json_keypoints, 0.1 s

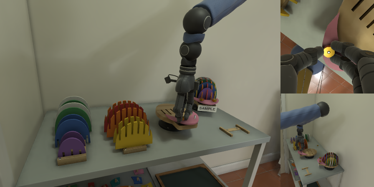R 566 83 914, 0 0 -100, 55 -83 0, 12, tips 0 -18 176, 15 16 177, -15 17 178. Camera 59 504 1216, 86 -39 -32, -40 -92 5
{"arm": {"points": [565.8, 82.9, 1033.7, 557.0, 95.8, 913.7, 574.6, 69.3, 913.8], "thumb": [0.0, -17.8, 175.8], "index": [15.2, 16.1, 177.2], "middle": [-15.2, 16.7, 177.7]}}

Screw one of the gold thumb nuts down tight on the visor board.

{"arm": {"points": [567.4, 83.2, 1034.2, 565.4, 92.4, 914.1, 568.5, 72.6, 914.3], "thumb": [0.0, -1.0, 167.9], "index": [15.2, 3.3, 172.2], "middle": [-15.2, 3.0, 171.5]}}
